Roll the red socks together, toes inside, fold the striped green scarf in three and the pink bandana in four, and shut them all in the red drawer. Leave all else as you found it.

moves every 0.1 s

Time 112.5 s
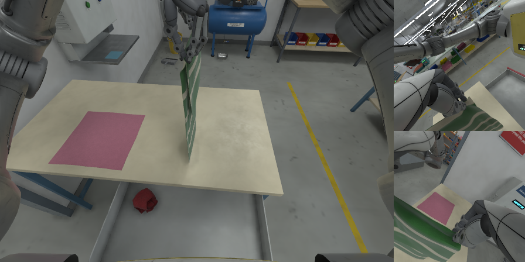C551 R499545388500600500401500517000t517541635i525555636m506555636r489552632e581524327 L496545339500600499401500515000t517457635i526444636m506445636r489448632e405546325 E500550

Rt502517494 Lt502484494 B488505501
Rt502517494 Lt502484494 B479509501
Rt502517494 Lt502484494 B470513502
Rt502517494 Lt502484494 B461517502
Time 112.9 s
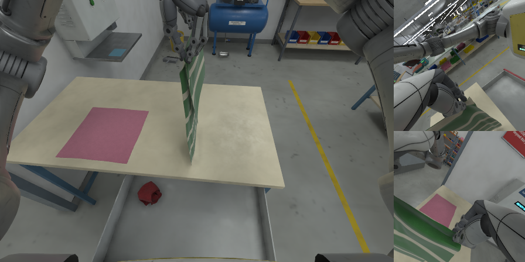C551 R498545387500600500401500517000t517541635i525555636m506555636r489552632e581523325 L496545338500600499401500515000t517457635i526444636m506445636r489448632e404545323 E500550

Rt502517494 Lt502484494 B454519503
Rt502517494 Lt502484494 B449522503
Rt502517494 Lt502484494 B445524504
Rt502517494 Lt502484494 B441525504
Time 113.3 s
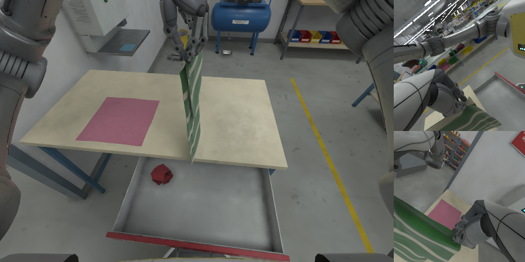C551 R499545388500600500401500517000t517541635i525555636m506555636r489552632e581523327 L496545338500600499401500515000t517457635i526444636m506445636r489448632e404545325 E500550

Rt502517494 Lt502484494 B439526504
Rt502517494 Lt502484494 B438527504
Rt502517494 Lt502484494 B439526503
Rt502517494 Lt502484494 B442525503
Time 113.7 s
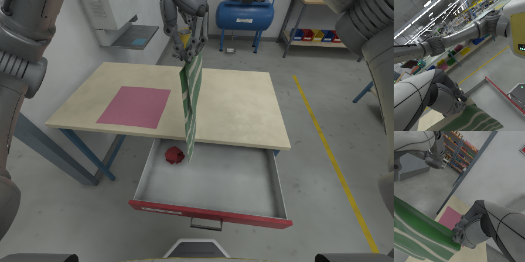C551 R499544388500600500401500517000t517541635i525555636m506555636r489552632e583524331 L496545339500600500401500515000t517457635i526444636m506445636r489448632e407546329 E500550

Rt502517494 Lt502484494 B445524504
Rt502517494 Lt502484494 B450522504
Rt502517494 L501500500t502484494 B456519503
Rt502517494 Lt502484494 B463515502
